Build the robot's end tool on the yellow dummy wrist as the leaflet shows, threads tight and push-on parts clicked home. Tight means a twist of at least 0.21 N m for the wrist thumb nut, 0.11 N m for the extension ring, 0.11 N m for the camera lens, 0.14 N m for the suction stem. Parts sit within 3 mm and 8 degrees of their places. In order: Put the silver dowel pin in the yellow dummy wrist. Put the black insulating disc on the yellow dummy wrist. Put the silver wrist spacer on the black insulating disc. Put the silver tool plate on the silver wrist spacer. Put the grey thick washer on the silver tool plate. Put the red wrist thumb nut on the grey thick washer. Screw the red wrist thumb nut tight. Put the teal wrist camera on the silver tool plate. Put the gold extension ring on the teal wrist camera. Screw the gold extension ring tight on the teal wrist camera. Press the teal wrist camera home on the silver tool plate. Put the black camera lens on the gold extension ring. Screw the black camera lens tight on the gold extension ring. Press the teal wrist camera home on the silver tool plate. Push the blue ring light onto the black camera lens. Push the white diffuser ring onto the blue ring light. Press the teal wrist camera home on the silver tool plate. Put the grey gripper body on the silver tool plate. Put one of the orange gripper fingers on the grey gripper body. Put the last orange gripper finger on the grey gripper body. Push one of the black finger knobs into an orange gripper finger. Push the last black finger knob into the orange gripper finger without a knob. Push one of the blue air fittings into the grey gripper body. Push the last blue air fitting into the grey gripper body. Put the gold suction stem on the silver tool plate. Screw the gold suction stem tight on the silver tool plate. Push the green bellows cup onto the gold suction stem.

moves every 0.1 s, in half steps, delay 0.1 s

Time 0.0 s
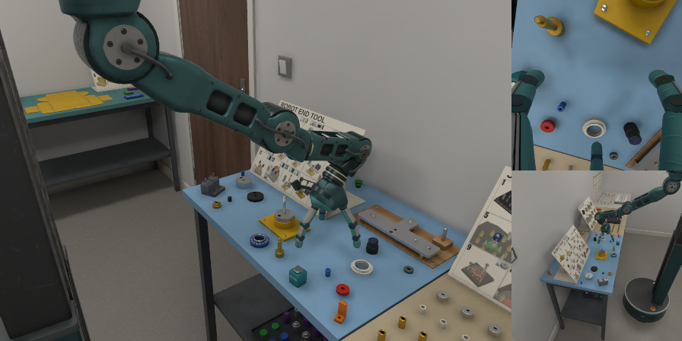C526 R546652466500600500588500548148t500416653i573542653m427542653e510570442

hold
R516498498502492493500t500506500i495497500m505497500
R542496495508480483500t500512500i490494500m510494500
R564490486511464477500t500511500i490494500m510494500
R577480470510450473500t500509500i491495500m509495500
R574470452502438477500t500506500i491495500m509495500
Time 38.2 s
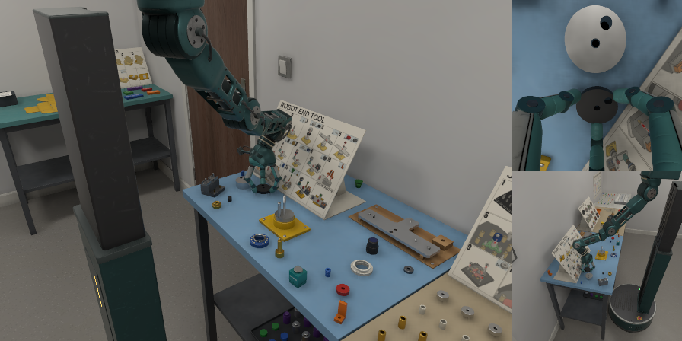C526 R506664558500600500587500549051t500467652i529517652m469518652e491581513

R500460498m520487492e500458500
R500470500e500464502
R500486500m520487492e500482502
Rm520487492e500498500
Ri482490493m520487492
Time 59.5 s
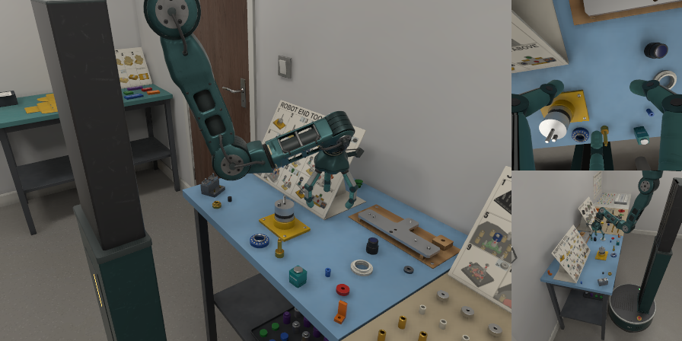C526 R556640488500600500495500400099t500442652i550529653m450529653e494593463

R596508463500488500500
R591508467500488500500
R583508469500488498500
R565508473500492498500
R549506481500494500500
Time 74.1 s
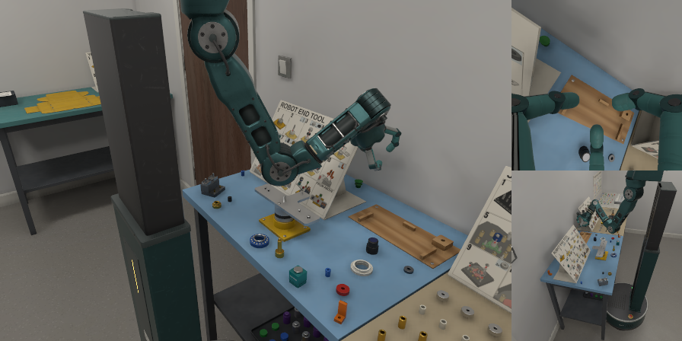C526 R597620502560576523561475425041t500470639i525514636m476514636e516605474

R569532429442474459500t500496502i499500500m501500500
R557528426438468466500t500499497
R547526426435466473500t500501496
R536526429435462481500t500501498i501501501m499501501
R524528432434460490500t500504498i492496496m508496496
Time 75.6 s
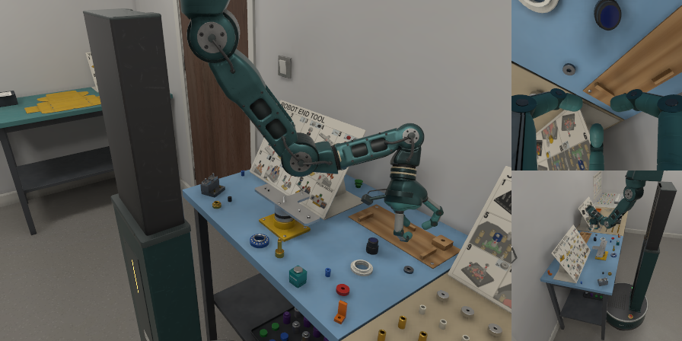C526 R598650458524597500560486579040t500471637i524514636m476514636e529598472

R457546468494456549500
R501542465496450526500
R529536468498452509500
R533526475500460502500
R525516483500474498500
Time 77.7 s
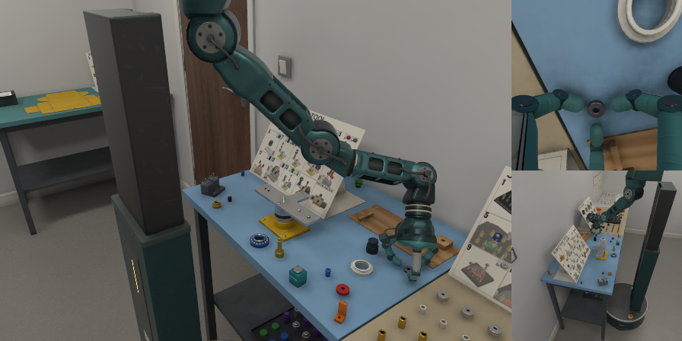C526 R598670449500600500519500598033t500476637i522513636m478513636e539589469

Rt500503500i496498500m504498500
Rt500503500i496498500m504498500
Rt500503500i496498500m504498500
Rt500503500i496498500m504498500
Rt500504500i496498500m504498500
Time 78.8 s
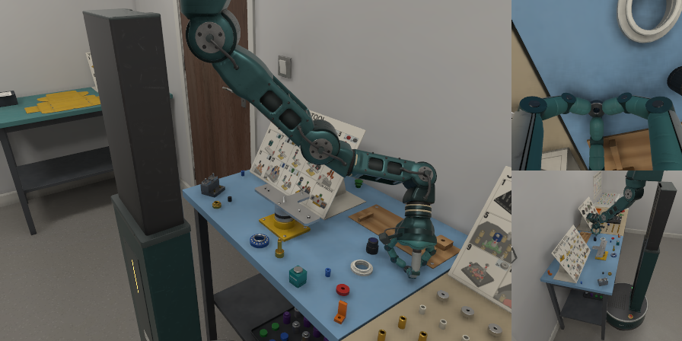C526 R598670449500600500519500598018t500483637i515509637m485509637e539589469

hold
R500498500500502500500
R500482500500506500500m508495495
R500464500500510500500
R500452500500514500500
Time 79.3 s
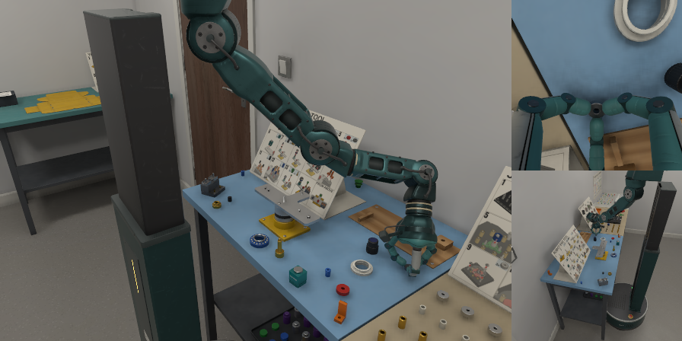C526 R598666449500600500523500597018t500483636i515509636m485509636e538590469

R500446500500516500500
R500452500500514500500
R500462500500510502500
R500478500500506502500
hold
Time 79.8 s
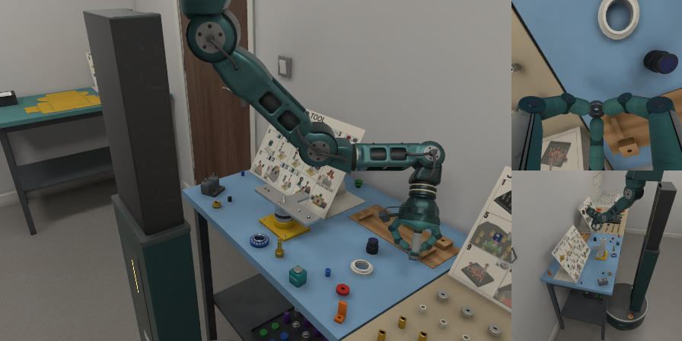C526 R598655449500600500534500594018t500483636i515509636m485509637e538590469

hold
hold
B494500505
B483500515
B471499526
R493496498 B460499535
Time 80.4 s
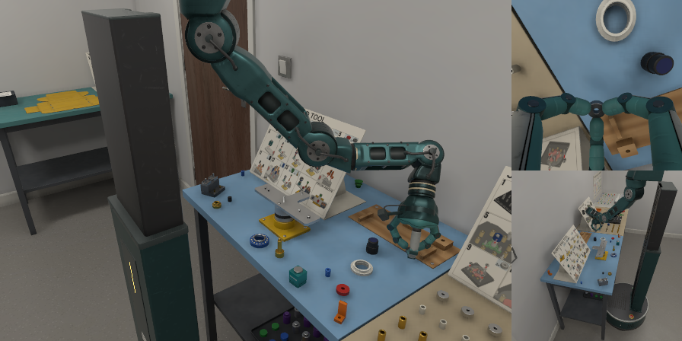C526 R595656451499600500531500595018t500483636i515509636m485509637e533590468

B450498542
B443498549
R498498499 B438497553
B435497556
B435496556
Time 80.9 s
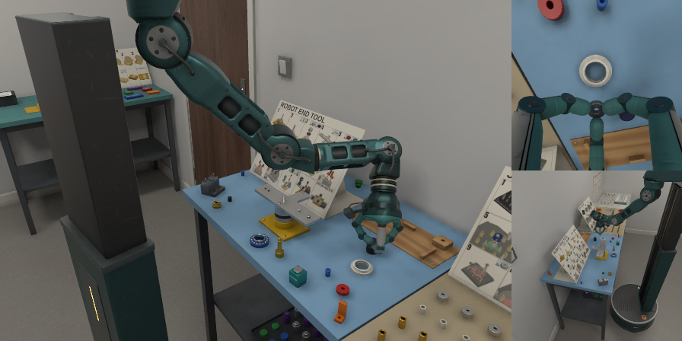C526 R571655456500600500514500599018t500483636i515509636m485509637e506590462

B437497554
B441497549
B447497545
B456498538
B467499527
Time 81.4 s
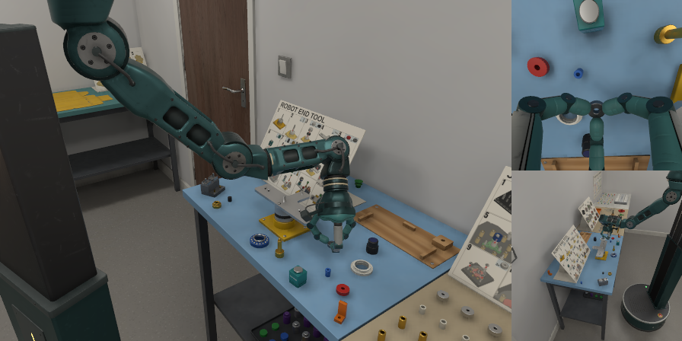C526 R545655456500600500494500600018t500483636i515509636m485509637e481590451

Rt500505497m509495493 B478499517
R505504503 B489499509
hold
hold
hold
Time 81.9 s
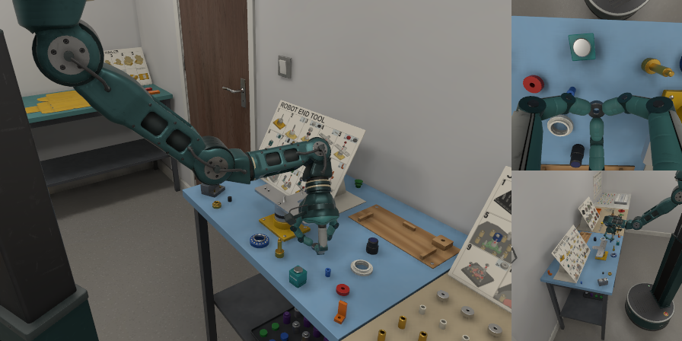C526 R539655455500600500490500600018t500482636i515509636m485509636e477590447

R500498500
hold
hold
hold
hold
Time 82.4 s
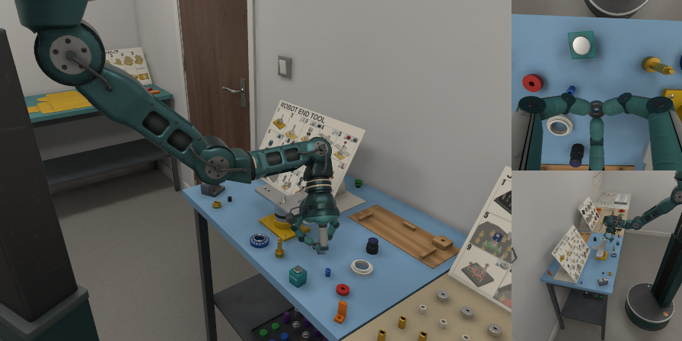C526 R539655455500600500490500600018t500482636i515509636m485509636e477590448

R495476514500498500500 B500500500
R489452530500494500500
R478450553500488500500
R469460574500484500500
R465470589500480500500
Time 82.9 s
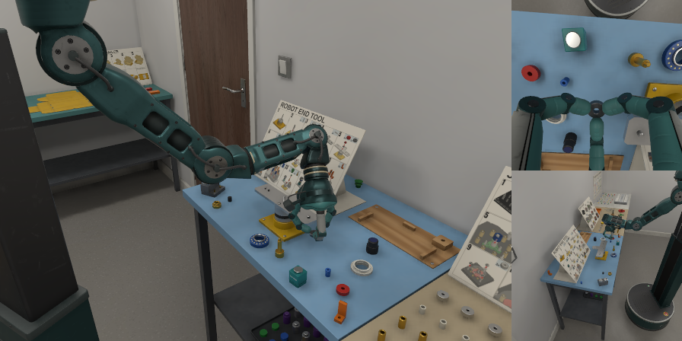C526 R536646464500600500484500599018t500482636i515509636m485509636e474591452

R464480594500480502500
R466488593500480502500
R465490591500480500500
R466492585500482500500
R468494578500484500500
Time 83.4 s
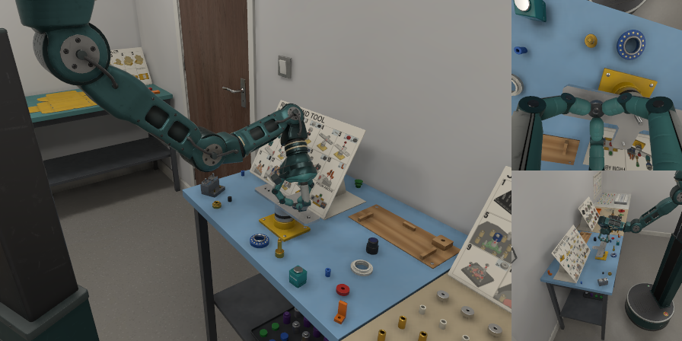C526 R526642491500600500464500593017t500482637i515508636m485508636e469588465

R476496566502486500500
R481498548502488501500
R490498525
hold
hold
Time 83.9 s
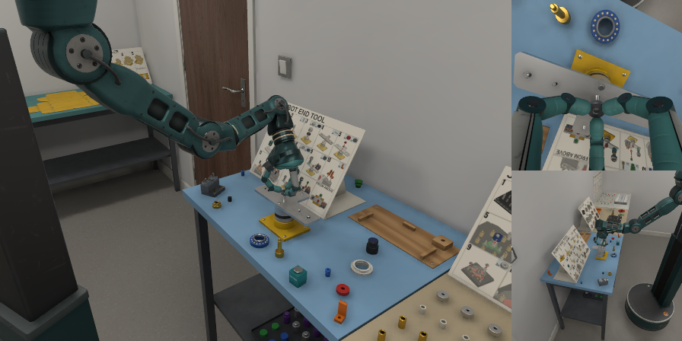C526 R521641502499600500457500590017t500482637i515508636m485508636e468585470

hold
R500500500
hold
R500504500
R500506500
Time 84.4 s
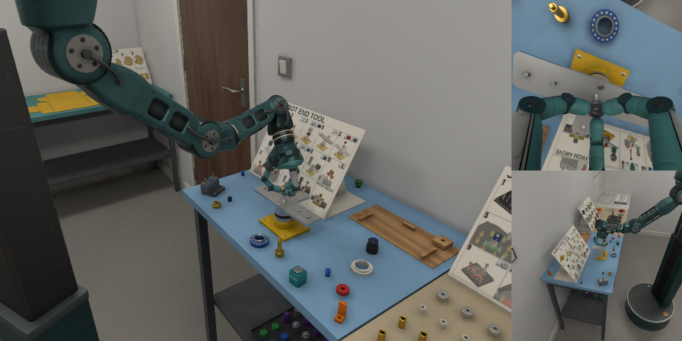C526 R521641502499600501457499590017t500482637i515508636m485508636e468585470

R500508498
R500508500
R500510500
R500510500
R500510500
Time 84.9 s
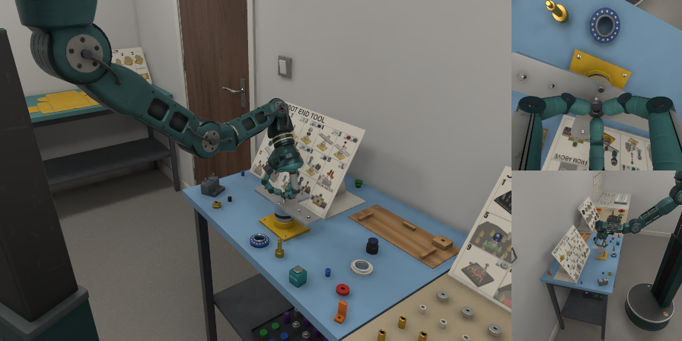C526 R521644501499600501457499590017t500482637i515508636m485508636e468585470

R500510500
R500508500
R500508500
R500510500
R500510500
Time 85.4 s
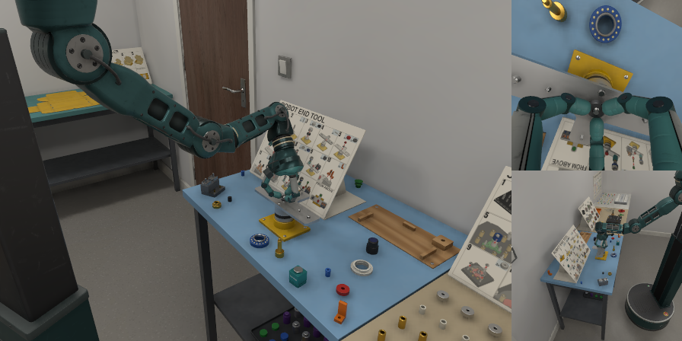C526 R521647501499600501457499590017t500482637i515508636m485508636e468585470

R500508500
R500508500
hold
hold
Rt500503498i494496496m506496496
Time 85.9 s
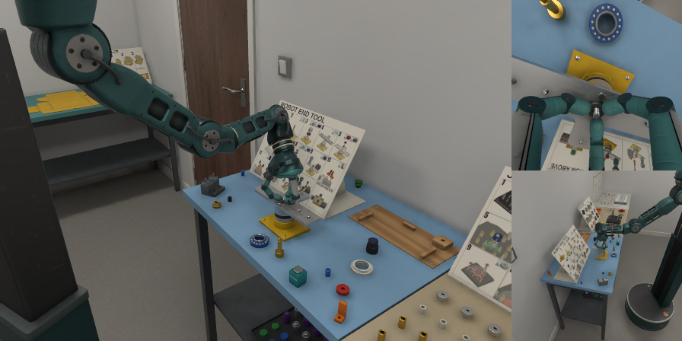C526 R521648501499600501457499590017t500482636i515508636m486508636e468585471

R500500500t500501500i498499499m502499499
Rt500499500i501500500m499500500
R502496500t500498500i501501500m499501500
R502478493500498500500t500497500i502501500m498501500
R508458482500496500500t500495500i505503500m495503500
R519462454500490500500t500490500i510506500m490506500
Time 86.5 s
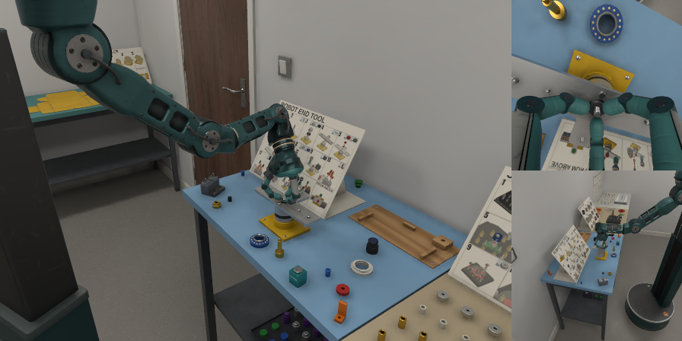C526 R522643500499600501455499590023t500479637i517510636m483510636e467586469

R531478426500486500500t500490500
R539496410500484500500t500494500
R542508407500482500500i503502500m497502501
R540518407498480499500
R539522410498482499500
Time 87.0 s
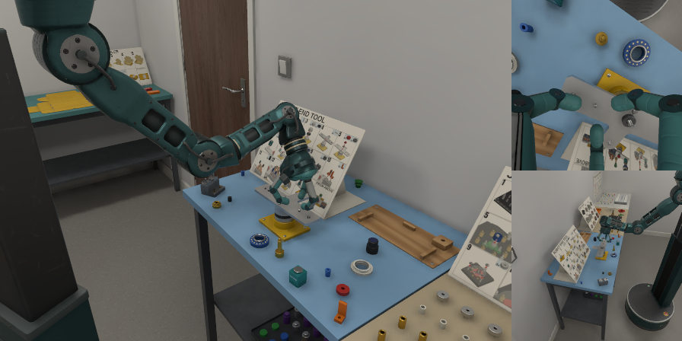C526 R532643477499600500442499581043t500470637i526515636m474515637e468594455

R539524410500484498500
R539526410500482498500
R539528410500482498500
R539528410500482500500
R537530412500482498500
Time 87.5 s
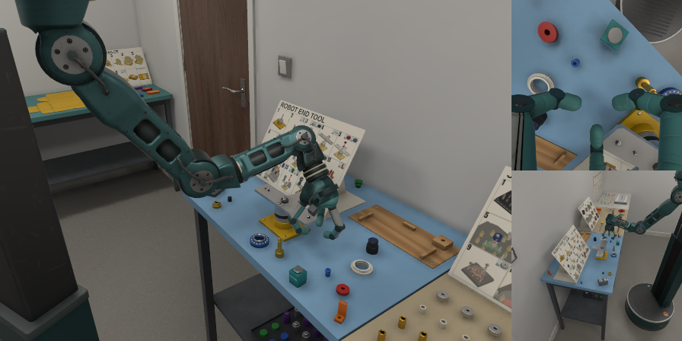C526 R542649455499600500430499572043t500470637i526515636m474515637e469598442

R536532414500484498500
R533534419500486498500
R531534428500486498500
R524536447500488498500
R516532467
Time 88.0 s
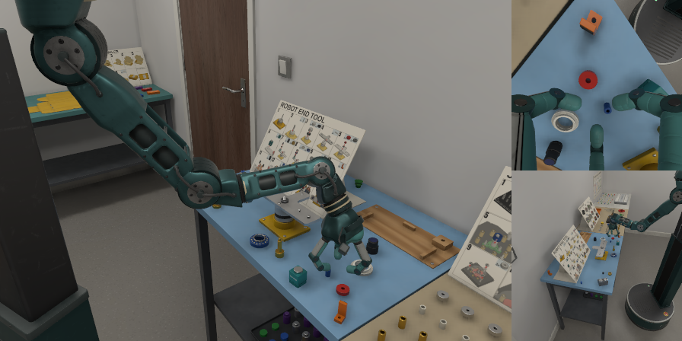C526 R551659432499600500420500560043t500470637i526515636m474515637e472597433

R506520484500498498500
R501506496
hold
hold
R498518500
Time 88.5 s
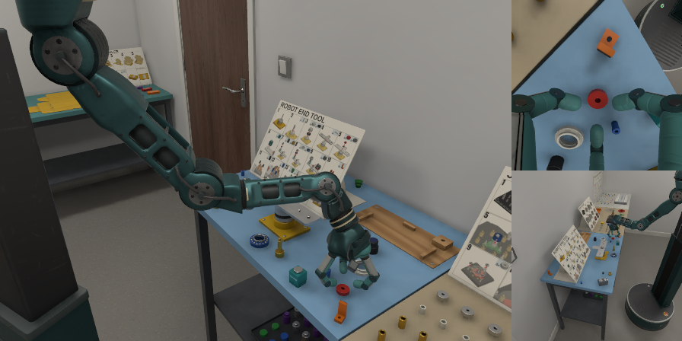C526 R552662430500600500419500559043t500470637i526515636m474515637e473597432

R498534500
R500538500
R500530500
R500516500
R500504500
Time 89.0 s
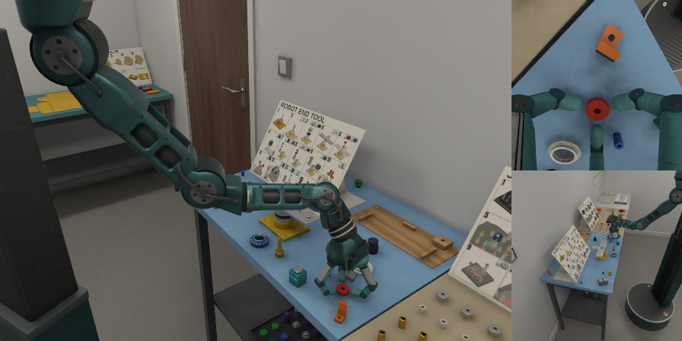C526 R552670430500600500419500559043t500470637i526515636m474515637e474595432

hold
hold
Rt500507500i496498500m505497500
hold
Ri496498500
Rt500503500i496498500m505497500
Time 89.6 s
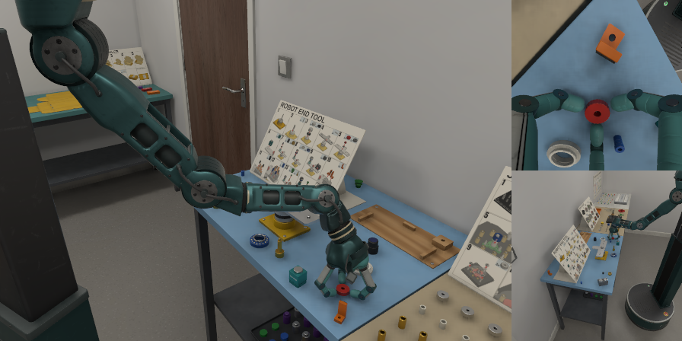C526 R552670430500600500419500559034t500476637i523513636m478513637e474596432

Rt500502500i496498500m505497500
Rt500502500i496498500m505497500
Rt500499499i498499499m502499498
Rt500502497i494497496m506497495
Rt500506496i491494494m509495493
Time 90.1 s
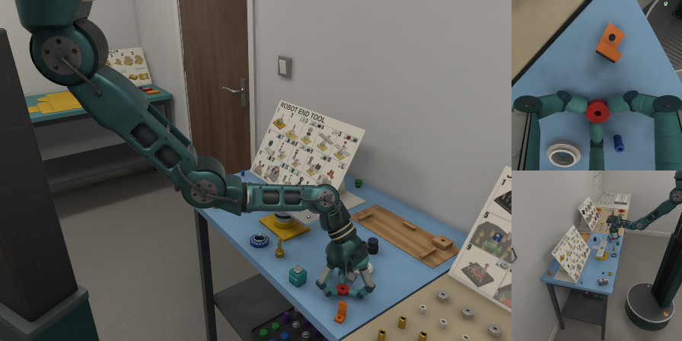C526 R552669430500600500419500559029t500477637i521512637m481511637e474596432

Rt500507496i490494494m510494494
Ri491495495m509495495
Rt500505498i493496496m507496496
Rt500503499i495496497m506496497
Rm506496497
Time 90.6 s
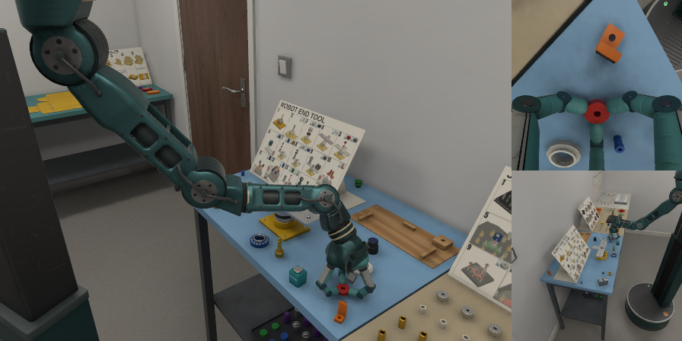C526 R552670430500600500419500559027t500478636i519511636m482510636e474596432

Rm505496497
R500488500t500504498i495496497
R499466502500498500500
R492448517500492500500
R483438537500484500500
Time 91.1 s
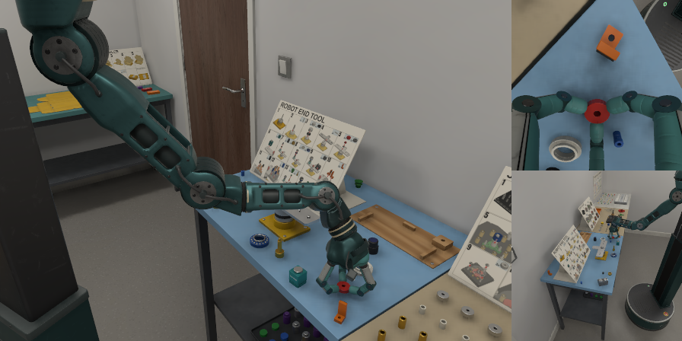C526 R552665430501600500419501558027t500478636i519511636m482510636e472597432

R474438558500476500500t500504497i494495496m506495496
R467448572500470502500t500505497i493495495m507495495
R465458581500466502500t500506496i492494494m508494494
R465466583500466502500t500506497i492494495m508494495
R465472583500466502500i492494495m508494495
